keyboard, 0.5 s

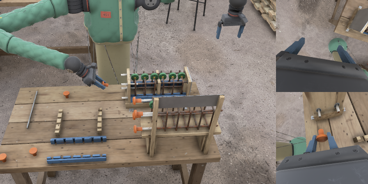R -179 1069 1219, 71 70 5, 8 0 -100, 34. L 505 824 1356, 0 100 0, -99 0 -13, 110. Base. Camera 1154, 1 68 74, 100 -2 0

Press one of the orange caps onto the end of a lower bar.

R> d36 f18 i1 l13 x9
